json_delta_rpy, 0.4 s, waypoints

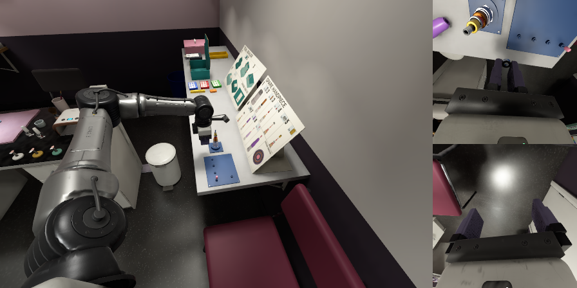R 443 -438 21, 0 0 -100, 0 -100 0, 94. L 382 597 113, 0 0 -100, -27 -96 0, 15. Base. Head 65 46. Camera 194 73 662, 30 63 -72, 91 -43 0

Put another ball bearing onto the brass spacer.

{"right": {"position": {"x": 0.1, "y": -0.1, "z": 0.0}}, "left": {"position": {"x": 47.6, "y": 28.2, "z": 47.6}, "rotation": {"roll": 0.1, "pitch": 0.0, "yaw": 0.0}, "grip": 0.00}, "base": {"forward": -0.2, "left": 0.0, "turn_left": 0.0}}
